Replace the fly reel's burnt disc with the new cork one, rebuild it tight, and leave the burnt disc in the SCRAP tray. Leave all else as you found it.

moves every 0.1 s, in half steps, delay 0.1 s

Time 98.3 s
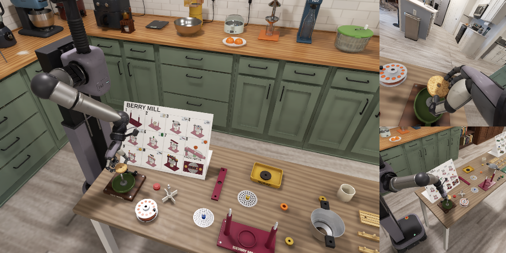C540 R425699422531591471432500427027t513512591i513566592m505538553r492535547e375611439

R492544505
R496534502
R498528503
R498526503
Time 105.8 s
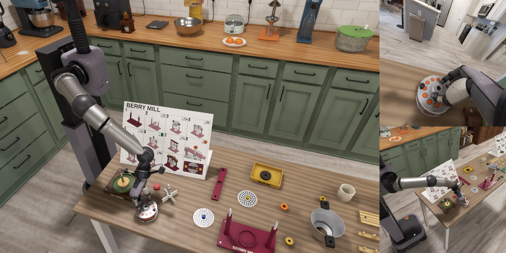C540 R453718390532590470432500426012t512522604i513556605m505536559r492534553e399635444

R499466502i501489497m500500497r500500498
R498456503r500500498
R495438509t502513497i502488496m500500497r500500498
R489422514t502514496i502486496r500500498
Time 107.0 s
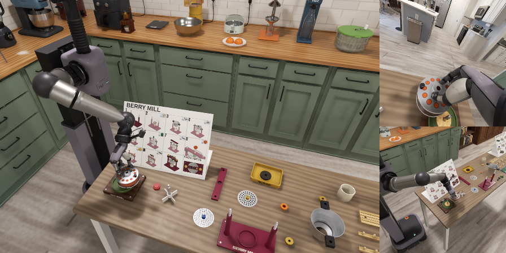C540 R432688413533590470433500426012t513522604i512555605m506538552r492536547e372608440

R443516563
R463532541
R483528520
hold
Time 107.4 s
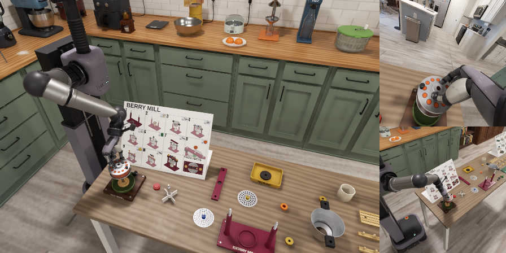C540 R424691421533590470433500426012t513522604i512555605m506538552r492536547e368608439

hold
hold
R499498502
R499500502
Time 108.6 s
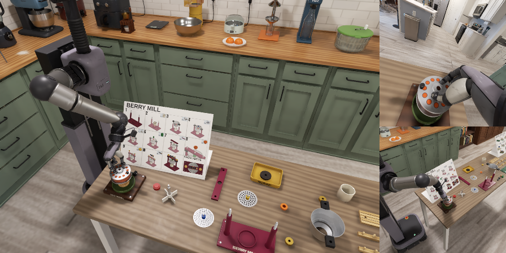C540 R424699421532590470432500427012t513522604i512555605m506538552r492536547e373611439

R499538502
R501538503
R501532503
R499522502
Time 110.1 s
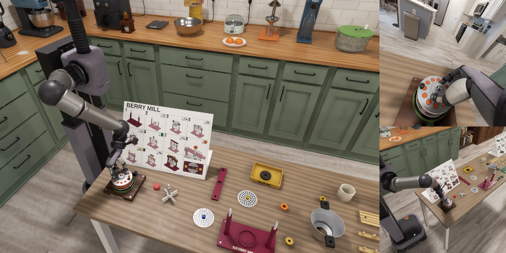C540 R424709421532590470432500427019t513518605i512560606m506538553r492536547e378616438

Rt500493500r500498505
Rt500497500i500502500m500500505r500499505
Rt500501500m500500505r500499504
R496488507m500500505r500500503
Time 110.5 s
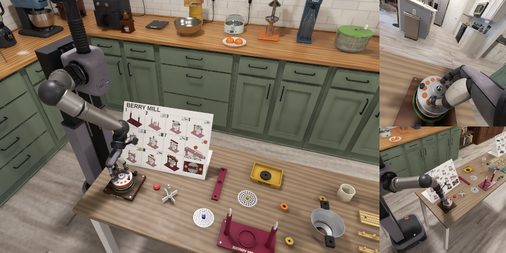C540 R424709421532590470432500427026t513512605i512564605m506537558r492534553e378616438

R488468512
R494448517501496503500r500500501
R510436518503488511500
R538448511506480520500
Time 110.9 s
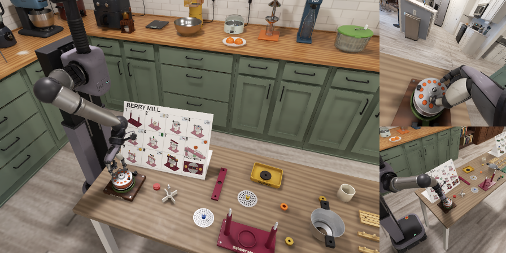C540 R423703423532590471433500426024t513514605i512564606m506537562r492534555e375613438

R564472502508474526500e535488516
R584496493511470528500
R591512490513468529500
R593522489514468527500
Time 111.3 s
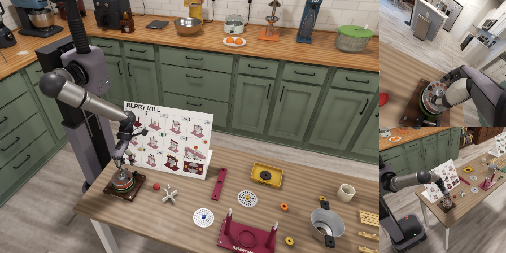C540 R434699423521596480446495416024t513514605i512564606m506537562r492534555e380610441

R592530491515468525500
R588538490516468524500
R583542490515468521500
R573540491513472517500
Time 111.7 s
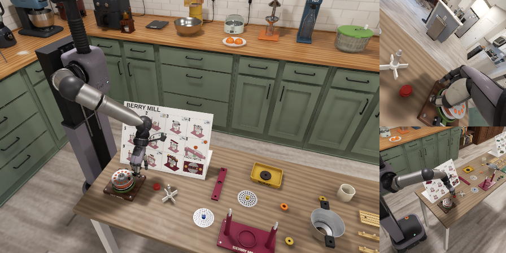C540 R450705421508599493465496407024t513514605i512564606m506537562r492534555e393616445

R558534493511478513500
R537522497506484509500
hold
hold
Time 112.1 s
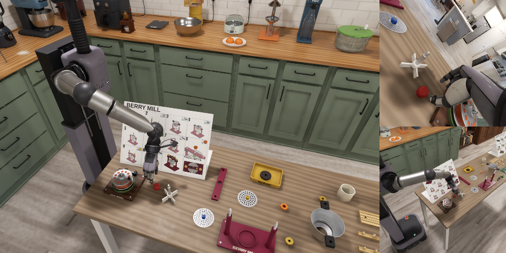C540 R460711420500600500478500403024t513514605i512564606m506537562r492534555e402625449

R499500502
hold
hold
Rt500499500i500502500m500500501
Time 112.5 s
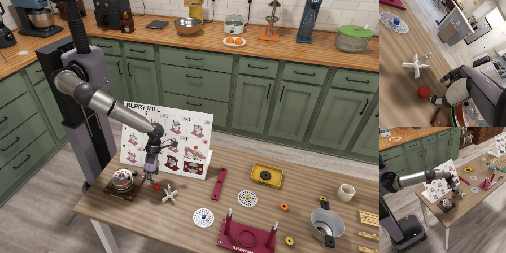C540 R460711420500600500478500402024t513514605i512564606m506537562r492534555e402625449

Rt500494501i501508501m499500510
Rt500486501i504516501m498511529
Rt500479499i505518500m499537540
Rt500481498i505517498m500549533
Ri505510498m501542516
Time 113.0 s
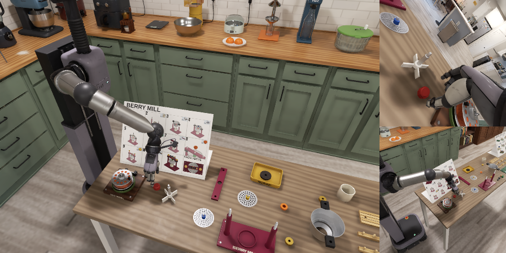C540 R460711420500600500478500402048t513502606i515579607m504545590r492534555e402625449

Rm502524502
Ri502502499m501510499
hold
R500506504t500508501i500490501m500491500
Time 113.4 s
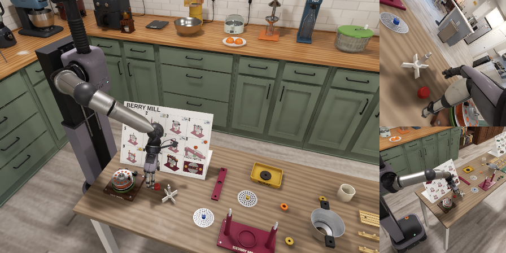C540 R460711420500600500478500402081t513490603i520588604m505589605r492534555e402625449

R500524504t500511501i500485501m500488500
R501544503503500499500t500514501i500485501m500488500
R501558503t500512500i500488500m500488500
R502560504t500512500i500490500m500488500
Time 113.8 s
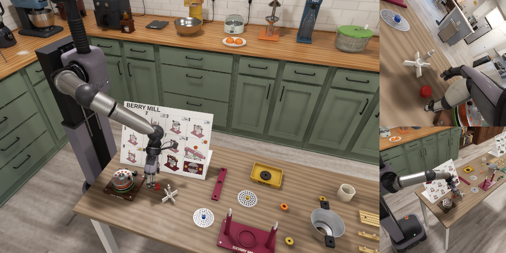C540 R460716420500600500478500402061t513502605i520574605m505577605r492534555e404629449

R500552504t500506500i500495500m500490500
R500536504t500505500i500496500m500495500
R498518503t500502500i500499500m500499500
Rt500507499i500496499m500498499r500500499
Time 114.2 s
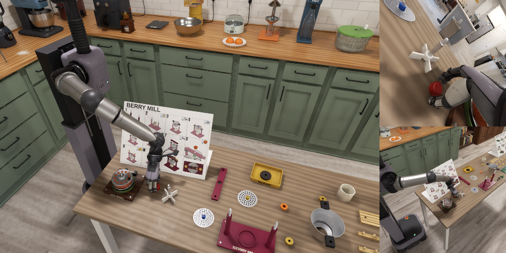C540 R460725420500600501478501403044t513510605i520567605m505567605r492534555e405634450

Rt500501500i500499500m500499500r500500501
Rt500506499i500496499m500495499r500500499
Rt500499500i500501500m500500501r500500501
Rt500508500i500492500m500493500
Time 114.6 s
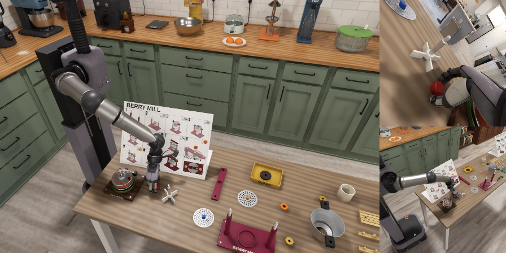C540 R460725420500600501478501402038t513514604i520564605m505565605r492534555e406634450

Rt500509500i500496500m500496500
Rt500504501m500495500
Rt500498500i500501500m500495500
Rt500497500m500495500
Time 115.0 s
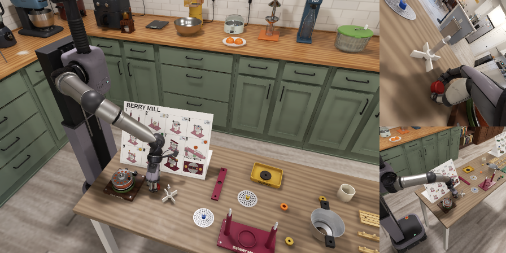C540 R460725420500600501478501402027t513520605i520560605m505560605r492534556e406634450

Rt500506499i500499500m500499499
Rt501517496i499494499m500497498r500500498
Rt502525493i499490498m500494497
R499494502t502523493i499490498m500490497r500500497
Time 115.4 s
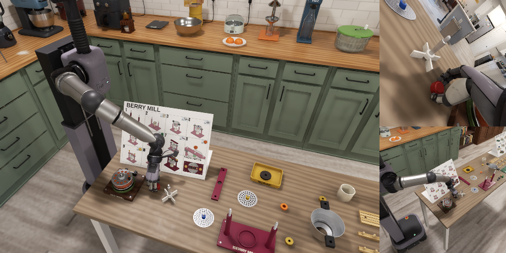C540 R460725420500600501478501402026t513521604i520560605m505559605r492534556e406634450

R499484502t501513496i499493498m500492497
R499472502r500500498
R499462502r500500498
R496446502500498500500t501514496r500500498
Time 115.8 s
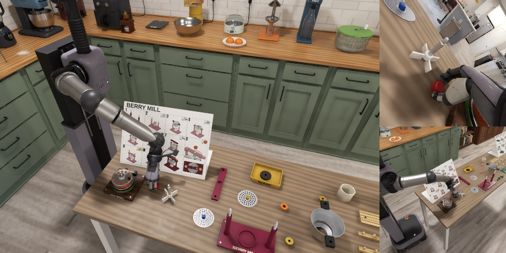C540 R460723420500600501478501402024t513522604i520559605m506559605r492534552e405632450

R489428503500492500500
R477416503500482500500i499494499r500500498
R463420503500470500500t501515496i499493499r500500498
R453432504499462502500t501517495i499492499m499491498
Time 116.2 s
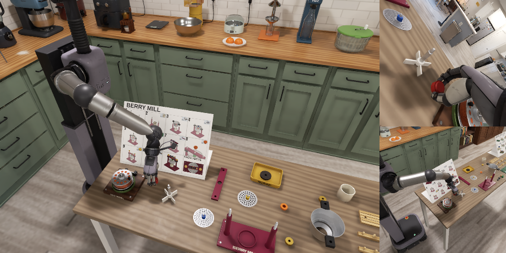C540 R458710420500600501485501401024t513522604i520559605m505559605r492534550e397621446

R449446504500458500500t501520494i499491498m499490497r500501498
R447454503500456500500t502521493i499490497
R446462504500456500500t502522493i499489497m500488496
R447468506500456500500r500501499
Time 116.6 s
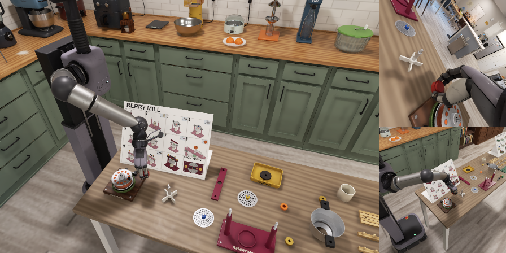C540 R450702420500600501507501400024t513522604i520559605m505558605r492534548e386614442

R447472506500456500500
R447476506500456500500
R446480504500456500500
R446484504500456500500e394516485
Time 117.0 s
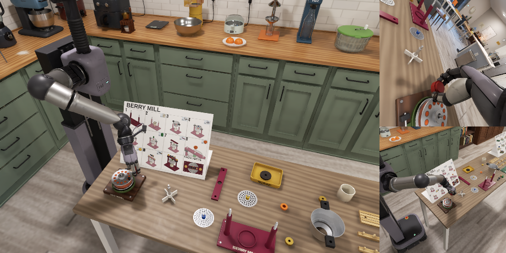C540 R440697421500600500534500406023t513522604i521558605m505558605r492535547e369610438

R449488504500456500500e397526489
R450496505500456500500e401532494
R453502504499458502500e409534499
R459514506499464502500e427534500
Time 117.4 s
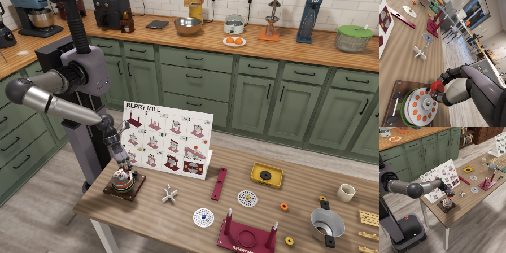C540 R431694421501600500559500419023t513522604i521558605m505558605r492535547e350614436

R468528506502472501500
R481530505502484501500
R492520502t502518494i498491498m500490496r500501499
Rt501515496i498493498m500492497
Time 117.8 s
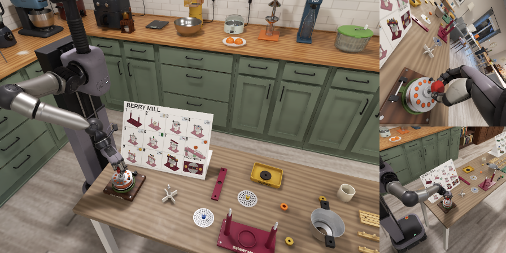C540 R424698422500600501573501432023t513522604i521558605m505558605r492535547e340619436

hold
hold
R499510502498498499500
R498520503
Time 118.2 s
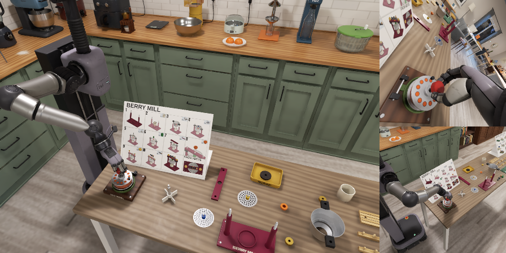C540 R424699422500600501573501432024t513522604i520558605m505558605r492536546e340619436

R498522503
R501518503
R502514501
R501514503499508502500
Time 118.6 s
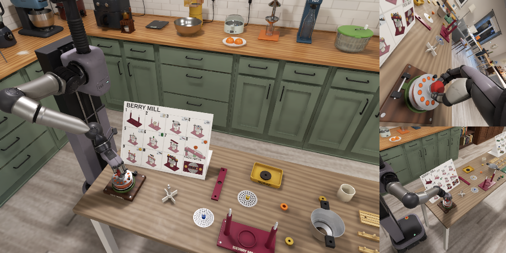C540 R424703422500600500574500433024t513521604i520558605m505558605r492536546e340622436

R501512503499546502500t502519495i499493499m500492498
R502512501502590501500t502521493i499492498m500491497
R503510502500620500500t503523492i499491498m500490496
R505510503500630500500i499490498m499489496
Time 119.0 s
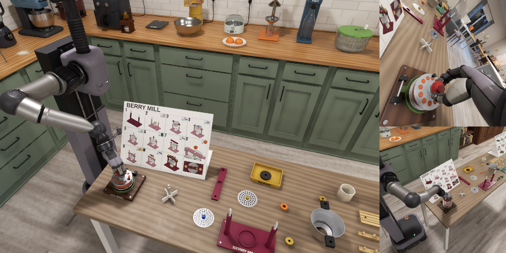C540 R424704422500600500548500412024t513522604i520558605m505558605r492536546e350622434

R505502503497632501500t501522493
R503498502498634499500
R502500501500634500500
R502500501500634500500
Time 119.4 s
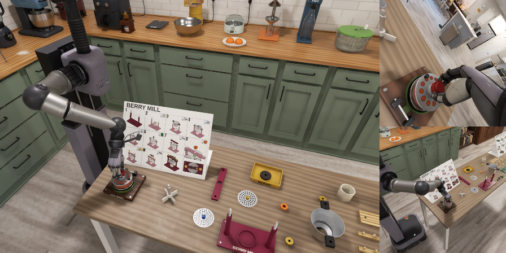C540 R425705422500600500478500402023t513522604i520558605m505558605r492536546e368618435

R502500501500632500500
R503500499500632500500
R503498499500632500500
R501498498500634500500
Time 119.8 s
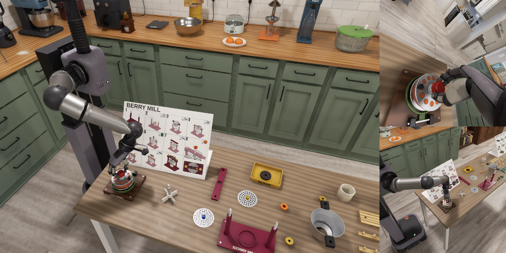C540 R425705421500600500409500458023t512522604i520557605m504558605r492536546e384623438

R501500498500634500500
R500500500500634500500
R500498500500632500500
R498498499500632500500
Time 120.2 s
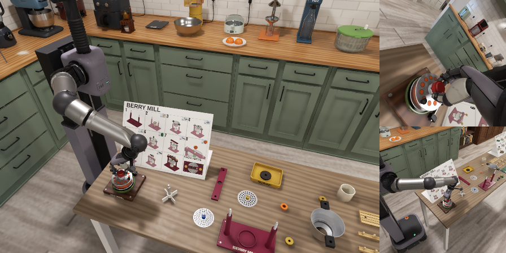C540 R425705421500600500404500529023t512522604i520558605m504558605r492536546e386628438

R498498499500632500500
R498500499499634497500
R498498499499634497500
R496498500499634497500
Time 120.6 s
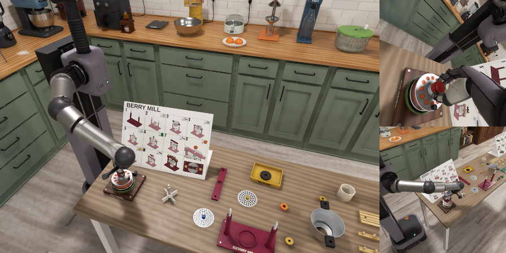C540 R424705421500600499465501594023t512523604i520558605m504558605r492536546e376632434

R497498501501634498500
R497500501501634498500
R497500501501634498500
R496500500498634499500t504521493i498489497
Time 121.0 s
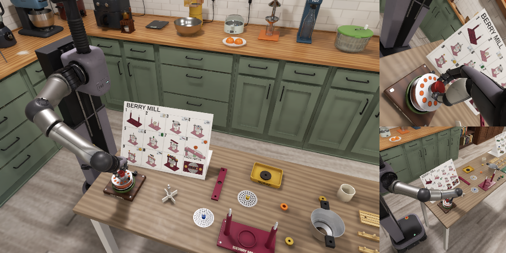C540 R424705421499600499535501594023t512523604i520558605m504559605r492536546e361631432

R496500502498626499500
R498500503499616497500
R500500504500590496500
R501500503500552496500
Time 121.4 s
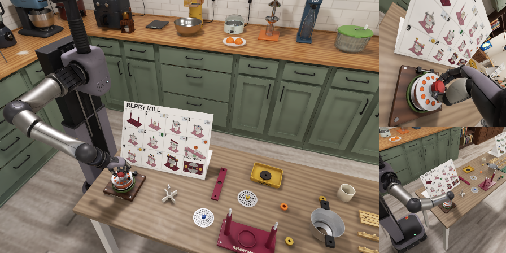C540 R424705421498600499591502542023t513524604i520559605m504560605r492536546e339635434

hold
hold
hold
hold
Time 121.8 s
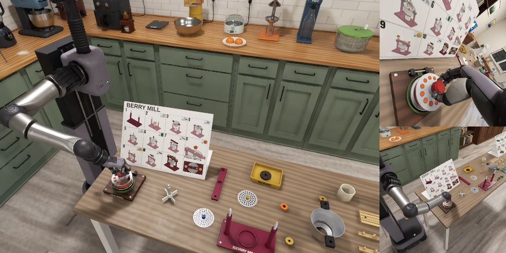C540 R424705421500600500598500520023t513524604i520559605m504559605r492536546e334640435

R499498502500496500500t501510497i499493498m500493498
R499498502500492500500t499500500i500499500m500499500
R499500502500488500500t500498500i500501500m500501500
R499500502500478500500t500497500i500503500m500503500
R499500502500458500500t500497500i500504500m500504500
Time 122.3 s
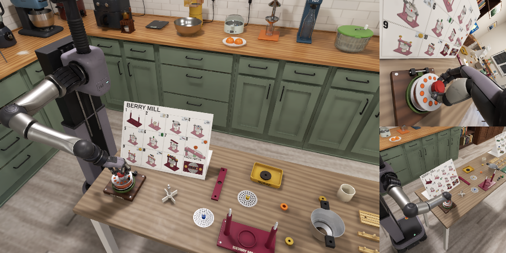C540 R424705421500600500597500525027t513521604i520561606m504561605r492536546e335638435

R499500502500434500500t500492500i500506500m500507500r500499502e553470486
R502498501500406500500m501507500r500499504
R503498502500384500500i500502500m501504500r500499505
R507496504501370498500m501499500r500499505
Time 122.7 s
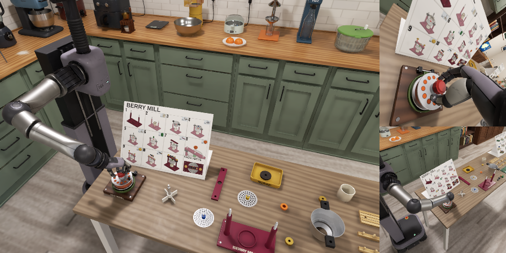C540 R423705421499600500577501564040t513515604i520566606m505568605r492535549e348632432

R507496504501366498500r500499505
R504496505501364498500r500499504
R502498504500364500500
R501498503500366500500
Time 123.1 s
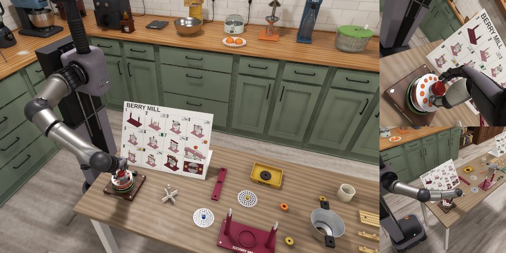C540 R424705421500600500505500600040t513513604i520566606m505566605r492534554e371631433

R501498503499366502500
R499496502499366502500
R499496502499366502500
R498498499499366502500
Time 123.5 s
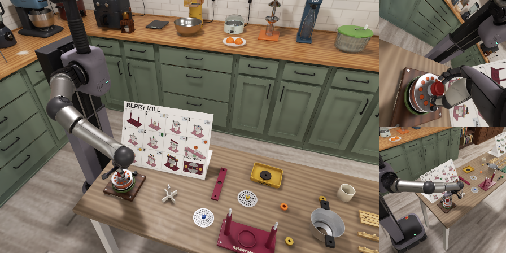C540 R424705422500600500430500571040t513513604i520566606m505566605r492534555e384630437

R500498500498366499500
R500498500500366500500
R501496503500366500500
R499496502499366502500
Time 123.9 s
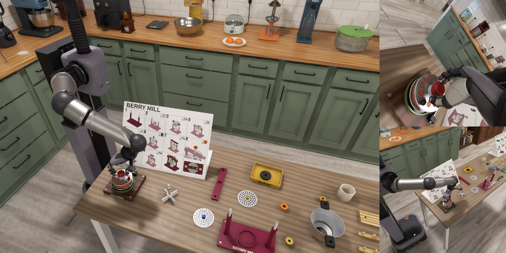C540 R424705421500600500400500496040t513513604i520566606m505566605r492534555e384625438

R499496502500368500500
R499498502500368500500
R501498503500368500500
R501498503500366500500
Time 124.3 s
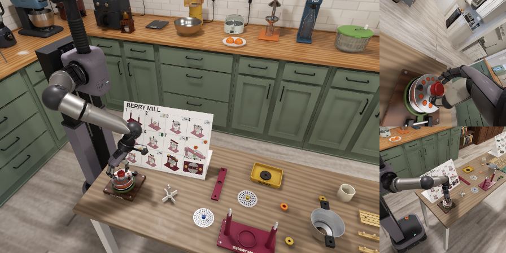C540 R424705421500600500436500423040t513513604i520566606m505566605r492534555e375619437

R501498503500366500500e397500482
R500498504500366500500
R500498504500368500500
R499498502500368500500
